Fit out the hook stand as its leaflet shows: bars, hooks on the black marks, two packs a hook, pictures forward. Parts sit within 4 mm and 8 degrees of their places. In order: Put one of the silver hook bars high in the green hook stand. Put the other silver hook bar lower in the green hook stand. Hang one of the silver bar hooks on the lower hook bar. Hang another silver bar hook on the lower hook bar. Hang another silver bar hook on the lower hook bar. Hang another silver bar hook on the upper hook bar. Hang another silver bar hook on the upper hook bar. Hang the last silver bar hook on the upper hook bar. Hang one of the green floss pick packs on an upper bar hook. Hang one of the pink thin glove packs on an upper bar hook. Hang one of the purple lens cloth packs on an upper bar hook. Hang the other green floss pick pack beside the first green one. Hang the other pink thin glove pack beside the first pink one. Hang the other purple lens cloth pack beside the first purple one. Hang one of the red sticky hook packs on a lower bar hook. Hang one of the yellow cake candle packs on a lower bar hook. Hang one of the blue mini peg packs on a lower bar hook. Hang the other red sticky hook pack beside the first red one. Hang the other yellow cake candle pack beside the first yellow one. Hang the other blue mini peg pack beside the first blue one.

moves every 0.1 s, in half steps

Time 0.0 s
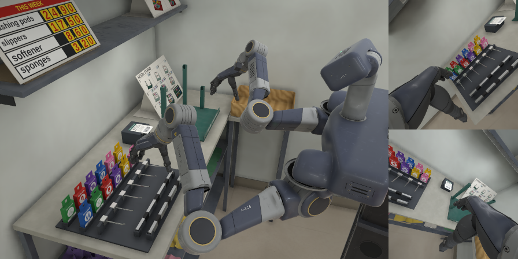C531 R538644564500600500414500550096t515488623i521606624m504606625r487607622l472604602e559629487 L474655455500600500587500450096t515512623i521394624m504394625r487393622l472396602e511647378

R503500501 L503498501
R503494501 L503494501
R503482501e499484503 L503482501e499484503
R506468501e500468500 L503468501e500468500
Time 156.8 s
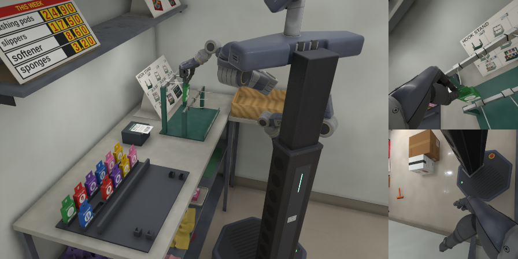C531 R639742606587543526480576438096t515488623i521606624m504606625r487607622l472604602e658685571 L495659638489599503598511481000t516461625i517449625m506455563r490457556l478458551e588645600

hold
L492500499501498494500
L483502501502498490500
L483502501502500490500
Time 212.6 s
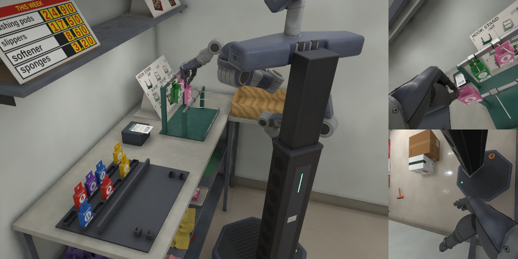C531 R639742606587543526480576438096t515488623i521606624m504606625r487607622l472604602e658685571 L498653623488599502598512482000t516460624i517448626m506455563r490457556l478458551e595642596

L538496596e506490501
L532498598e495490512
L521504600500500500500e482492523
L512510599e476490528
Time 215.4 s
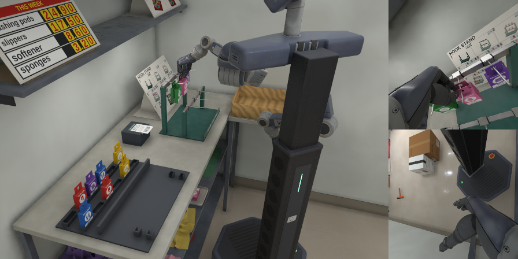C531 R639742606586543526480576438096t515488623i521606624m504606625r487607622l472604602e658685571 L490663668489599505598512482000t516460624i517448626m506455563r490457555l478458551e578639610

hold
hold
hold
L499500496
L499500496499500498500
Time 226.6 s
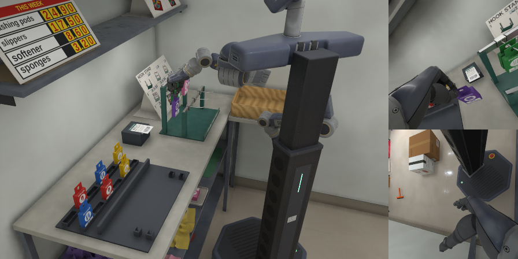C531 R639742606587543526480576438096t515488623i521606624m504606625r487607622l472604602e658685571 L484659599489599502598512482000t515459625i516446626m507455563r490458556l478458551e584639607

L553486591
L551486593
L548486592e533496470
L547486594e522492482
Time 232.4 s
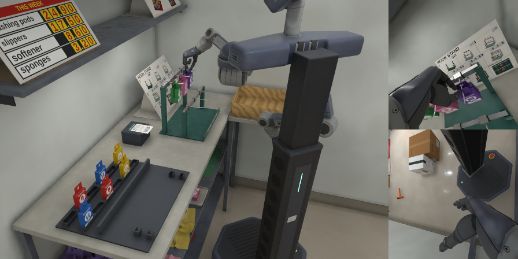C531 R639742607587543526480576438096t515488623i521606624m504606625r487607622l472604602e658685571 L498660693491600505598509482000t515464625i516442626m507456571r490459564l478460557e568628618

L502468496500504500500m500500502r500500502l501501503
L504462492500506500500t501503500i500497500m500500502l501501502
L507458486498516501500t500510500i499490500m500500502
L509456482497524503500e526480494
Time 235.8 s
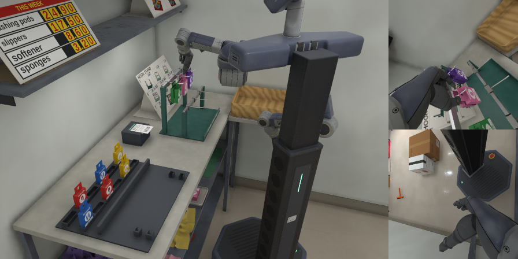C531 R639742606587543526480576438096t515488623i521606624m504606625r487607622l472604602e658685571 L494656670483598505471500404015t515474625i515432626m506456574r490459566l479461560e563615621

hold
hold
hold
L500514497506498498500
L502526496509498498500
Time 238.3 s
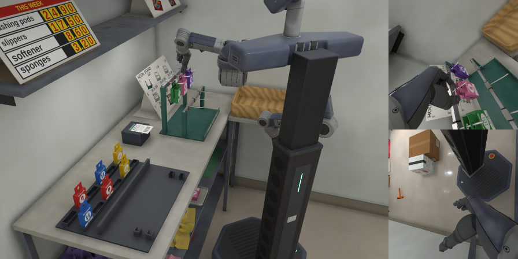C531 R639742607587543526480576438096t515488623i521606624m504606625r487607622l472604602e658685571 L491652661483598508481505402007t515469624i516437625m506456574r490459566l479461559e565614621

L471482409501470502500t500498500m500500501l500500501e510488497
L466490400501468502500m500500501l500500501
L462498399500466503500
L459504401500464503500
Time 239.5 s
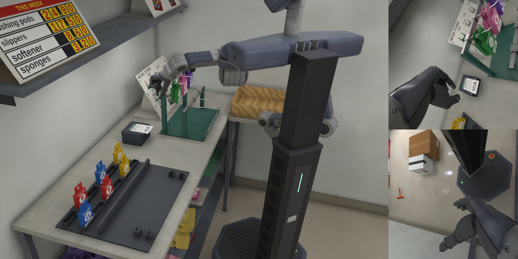C531 R638742606587543526480576438096t515488623i521606624m504606625r487607622l472604602e658685571 L463663597476597493556508418006t515468625i515437625m506457575r490459566l479461560e548620623

L456538409500470503500e429522496
L456538409500472503500e427526493
L457538411501472504500e427524488
L457540411501472504500e425522482
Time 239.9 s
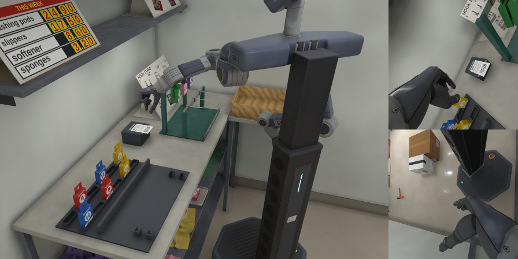C531 R638742606587543526480576438096t515488623i521606624m504606625r487607622l472604602e658685571 L453672577476597489573510432006t515468625i515437625m506457575r490459566l479461560e531625622

L457540411500474503500
L457538411500474503500
L457536411500476503500e426526465
L458536410500476503500e427520459
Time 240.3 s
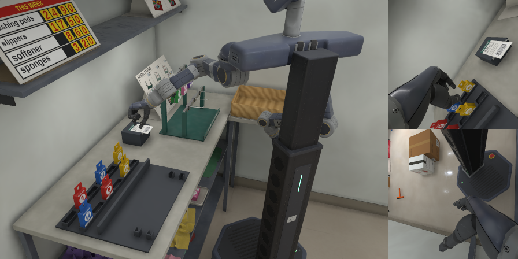C531 R638742606587543526480576438096t515488623i521606624m504606625r487607622l472604602e658685571 L443681557478596485584511448006t515468625i515437625m506457575r490459566l479461560e513631615

L459536407500476503500e430524454
L460534408500478503500e434524449
L460532408500480503500e435520444
L460530408500482503500e440520441
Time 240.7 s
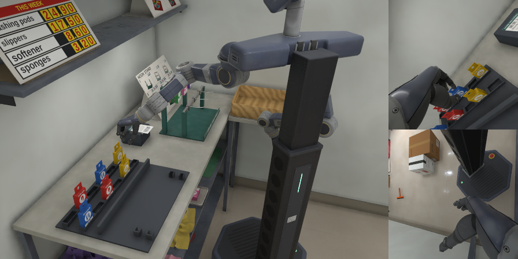C531 R638742606587543526480576438096t515488623i521606624m504606625r487607622l472604602e658685571 L433689537479596481592513462006t515468625i515437625m506457575r490459566l479461560e498635604

L460530406500482503500e443520435
L462528404500482503500e446516433
L463524406500484503500e451514429
L463522406500488503500e456512425
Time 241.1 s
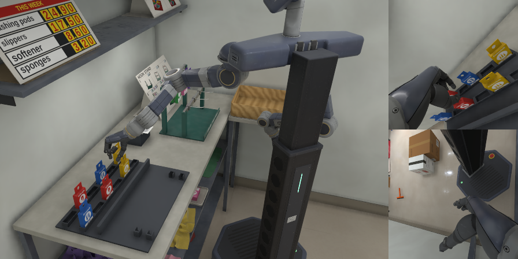C531 R638742606587543526480576438096t515488623i521606624m504606625r487607622l472604602e658685571 L424695515481596479596514474006t515468625i515437625m506457575r490459566l479461560e485639588

L465520412500490503500e462512423
L470516421498492501500e470510429
L477512438e478506443
L487508459e485502457
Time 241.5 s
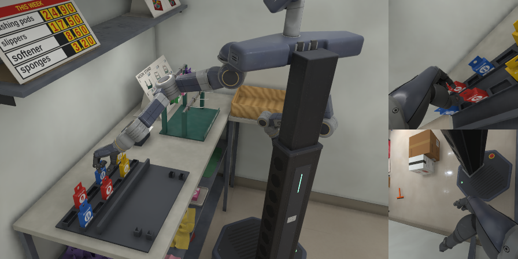C531 R638742606587543526480576438096t515488623i521606624m504606625r487607622l472604602e658685571 L417700499482596478597514479006t515468625i515437625m506457575r490459566l479461560e478641572

L496502480
L501498494
hold
hold
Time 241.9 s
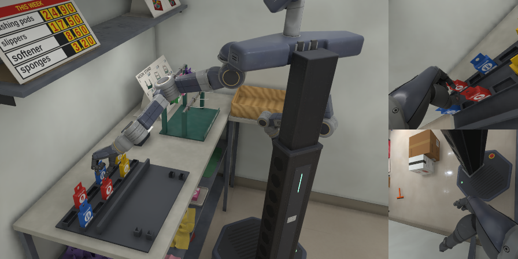C531 R638742606587543526480576438096t515488623i521606624m504606625r487607622l472604602e658685571 L417700498481596478597514479006t515468625i515437625m506457575r490459566l479461560e477641570

hold
hold
hold
L503498500
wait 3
L504512499
L504524499
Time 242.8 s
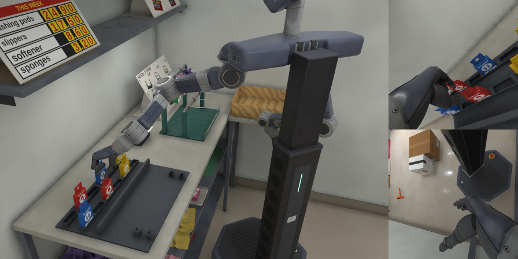C531 R638742606587543526480576438096t515488623i521606624m504606625r487607622l472604602e658685571 L417700498481596478597514479006t515468625i515437625m506457575r490459566l479461560e478642570

L502530499
L502528499
L503516500
hold
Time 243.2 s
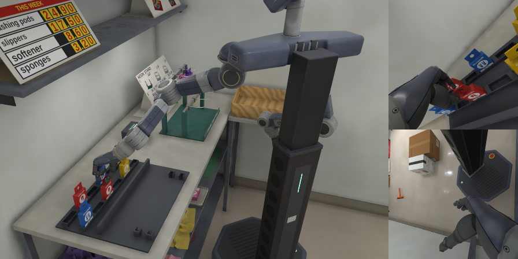C531 R638742606587543526480576438096t515488623i521606624m504606625r487607622l472604602e658685571 L417707498481596478597514479006t515468625i515437625m506457575r490459566l479461560e479645569

hold
Lt500495500i500503501
L503498497t500494500
Lt500494500i500505500
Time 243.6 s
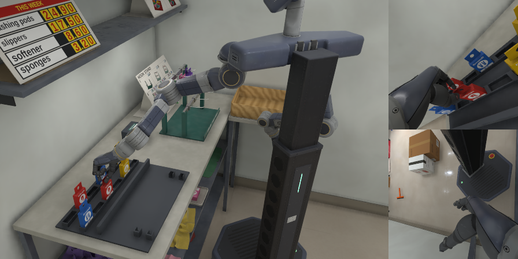C531 R638742606587543526480576438096t515488623i521606624m504606625r487607622l472604602e658685571 L417707498481596478597514479001t515464625i515440626m506457575r490459566l479461560e479645569

Lt500494500i501507500
Lt500495500i501507500
Lt500495500i501507500
Lt500495498i501505498m500500499l500500499
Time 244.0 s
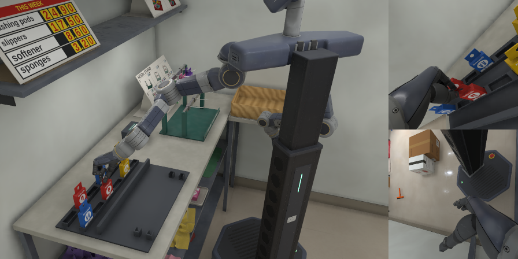C531 R638742606587543526480576438096t515488623i521606624m504606625r487607622l472604602e658685571 L417707498481596478597514479000t515460625i516445626m506457575r490459566l479461560e479645569

Lt501491497i502509497m500500497r500500498l500500498
Lt501489496i501508497r500500497l501500497
Lt502487496i501506497m500500497
Lt501488496m500500497r500500497l501499497
L503496500i501505498m500500497r500500497
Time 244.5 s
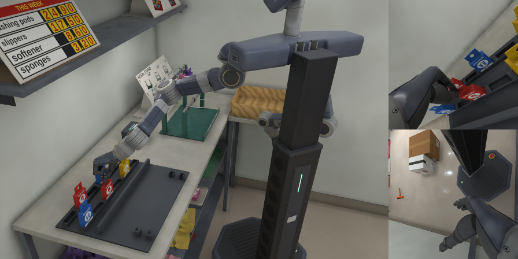C531 R638742606587543526480576438096t515488623i521606624m504606625r487607622l472604602e658685571 L417707498481596478597514479000t515460625i517449625m506457571r491460563l479461557e479645569

L503482500e494486502
L503462500m500500497r499500497l500500498
L503438503
L503422510e491464518
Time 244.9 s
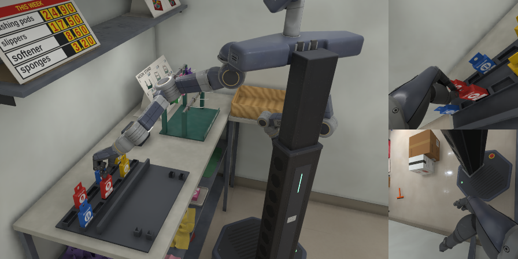C531 R638742606587543526480576438096t515488623i521606624m504606625r487607622l472604602e658685571 L417699498481596478597514479000t515460625i517449625m506456567r490460560l479460554e478641571

L503412529t502488496m500500497r500499497l500499498e496456532
L507410546e505456550
L513416562e516462560
L516424572m500499498r500499499l500499499e525464568
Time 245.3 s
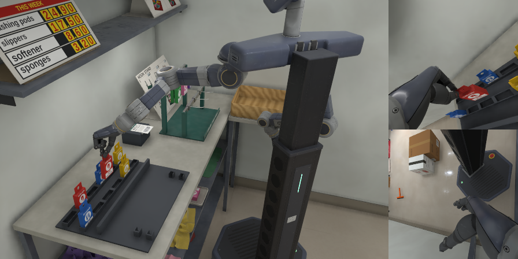C531 R638742606587543526481576438096t515488623i521606624m504606625r487607622l472604602e658685571 L418680508481596478597514479000t515460625i517449625m506456564r490459557l478459552e479632581

L521432579e533464571
L527438582e543466573
L534446584r500499499l500500499
L538452586
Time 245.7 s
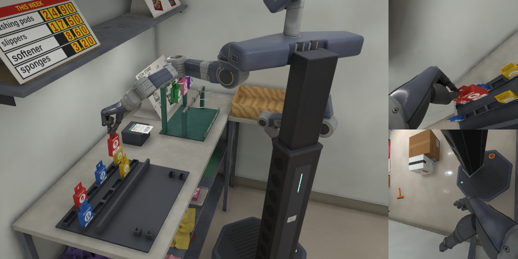C531 R638742606587543526481576438096t515488623i521606624m504606625r487607622l472604602e658685571 L424666527481596478597514479000t515460625i517449626m506455563r490458556l478458551e489625598

L543460586
L549466587e581484566
L556472586e592482564
L560476585e603490558
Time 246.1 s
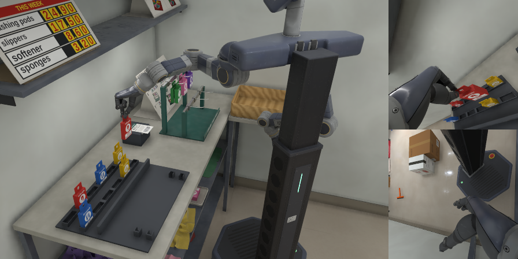C531 R638742606587543526481576438096t515488623i521606624m504606625r487607622l472604602e658685571 L433659544481596478597514479000t515460625i517449626m506455563r490457556l478458551e507622614

L565482581e611496548
L568488579e621500539
L573494575e631506529
L576498572e636508514
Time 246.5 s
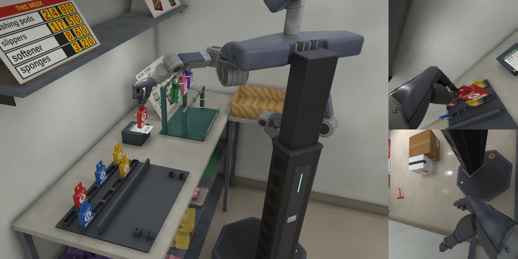C531 R638742606587543526480576438096t515488623i521606624m504606625r487607622l472604602e658685571 L449656565481596478597514479000t515460625i517449626m506455563r490457556l478458551e534622622

L579502570e646510500
L582506567e652512483
L585510565e651512463
L585512562
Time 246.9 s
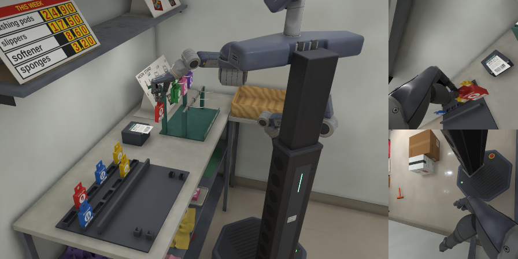C531 R638742606587543526480576438096t515488623i521606624m504606625r487607622l472604602e658685571 L467658580481596478597514479000t515460625i517449626m506455563r490457556l478458551e568625619

L586514559
L587516558t503488496i500504498
L587518558e610522401
L586520556e593522396
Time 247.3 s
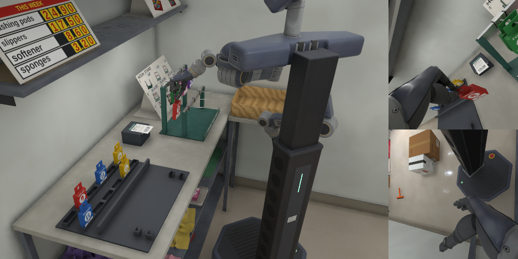C531 R639742606587543526480576438096t515488623i521606624m504606625r487607622l472604602e658685571 L487661593481595477597514478000t515460625i517448626m506455563r490457556l478458551e597630599

L587522555e570526397
L587524555e553526404
L586526556e535526417
L583526559e523518434
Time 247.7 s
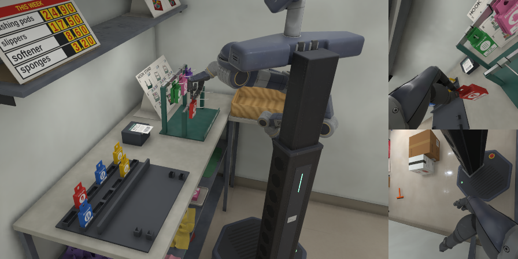C531 R639742606586543526480576438096t515488623i521606624m504606625r487607622l472604602e658685571 L506667606481595477597514478000t515460625i517448626m506455563r490457556l478458551e610637577

L580530561e514512452
L575536565
L560544569
L544554568
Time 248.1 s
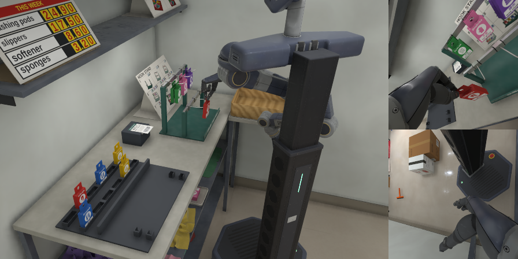C531 R639742606586543526480576438096t515488623i521606624m504606625r487607622l472604602e658685571 L523675621481595477597514479000t515460625i517448626m506455563r490457556l478458551e611641569

L518564556e485518520
L496566539
L486554524
L485540510
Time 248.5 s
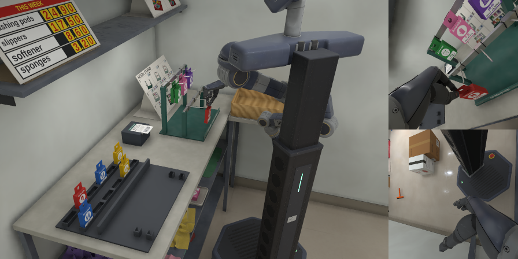C531 R639742607586543526480576438096t515488623i521606624m504606625r487607622l472604602e658685571 L524687630481595477597514479000t515460625i517448626m506455563r490457556l478458551e607646574

L490520501
hold
L500498497
hold
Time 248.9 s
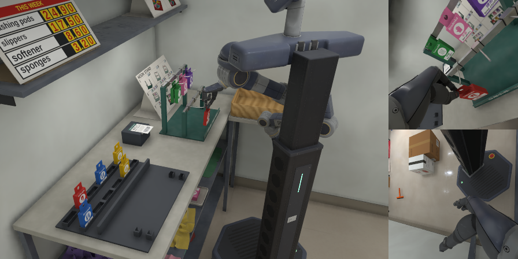C531 R639742606586543526480576438096t515488623i521606624m504606625r487607622l472604602e658685571 L523691631481596477597514479000t515460625i517448626m506455563r490457556l478458551e606648574

hold
hold
L497498497
hold
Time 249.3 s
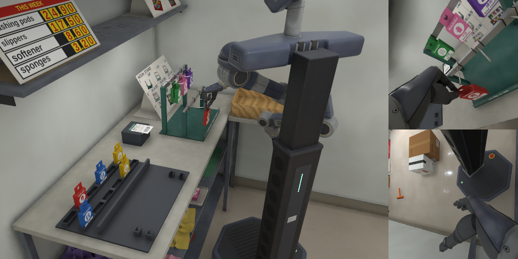C531 R639742607587543526480576438096t515488623i521606624m504606625r487607622l472604602e658685571 L523691631481596477597514479000t515460625i517448626m506455563r490457556l478458551e606648574

hold
L499500496
hold
hold
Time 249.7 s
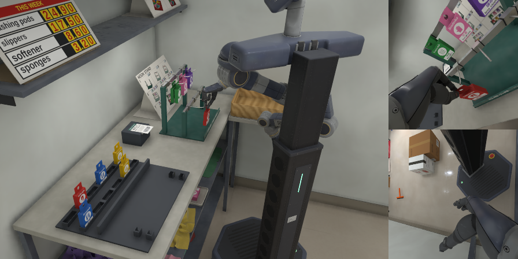C531 R639742607586543526480576438096t515488623i521606624m504606625r487607622l472604602e658685571 L522691631481596477597514479000t515460625i517448626m506455563r490457556l478458551e606648574

L487500500501498494500
L476502502502494490500
L474504503502496493500
L480504504
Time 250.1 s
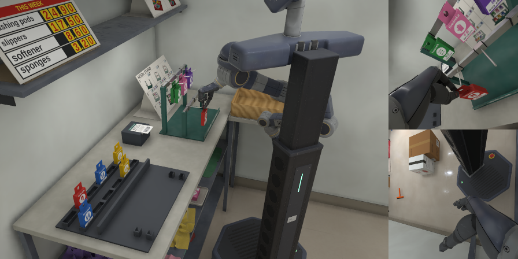C531 R639742607586543526480576438096t515488623i521606624m504606625r487607622l472604602e658685571 L518692632487597477598509481000t515460625i517448626m506455563r490457556l478458551e604646579

L481504503
L477506504e491496520
L470506507
L464504509
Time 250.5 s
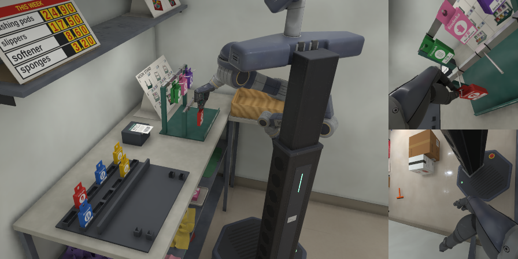C531 R639742606586543526480576438096t515488623i521606624m504606625r487607622l472604602e658685571 L512693634487597478598509481000t515460625i517448626m506455563r490457556l478458551e602646584

L459502511
L461502509
L473504505500502500500
L484504500502504499500
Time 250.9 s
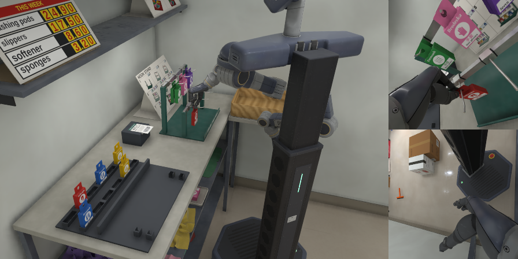C531 R638742607587543526480576438096t515488623i521606624m504606625r487607622l472604602e658685571 L506694636487596477598509481000t515460625i517448626m506455563r490457556l478458551e597647590

hold
L499500498500500500500
hold
hold
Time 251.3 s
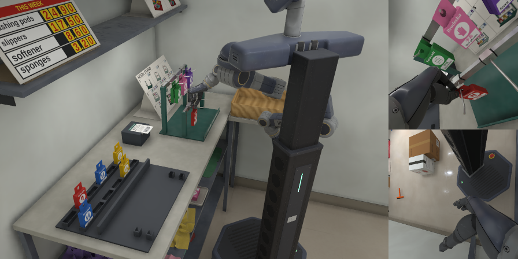C531 R639742606586543526480576438096t515488623i521606624m504606625r487607622l472604602e658685571 L505695636487597478598509480000t515460625i517448626m506455563r490457556l478458551e597647590

Lt501490497i500503499
L500498497t500497499i500501500
L500496497t500501500i500499500
L500494497t501502500i500498501
